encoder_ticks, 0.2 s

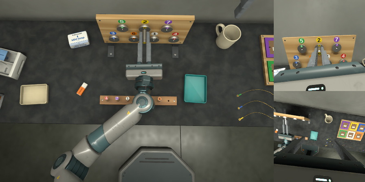R joints 91 25 -64 76 83 -115 49, 700 -182 457, 0 0 -100, 0 -100 0, 128. L joints 25 21 -50 100 -50 -51 84, 749 120 218, 100 0 -1, 0 -99 11, 15. Torso joints 894. Camera 395 142 928, 20 1 -98, 2 -100 0
3078,2332,1320,2911,2997,734,2611,128,2327,2287,1481,3180,1478,1466,3009,15,894

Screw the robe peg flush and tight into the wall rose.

3078,2332,1321,2914,2998,733,2613,128,2397,2331,1367,3179,1489,1391,2691,0,893
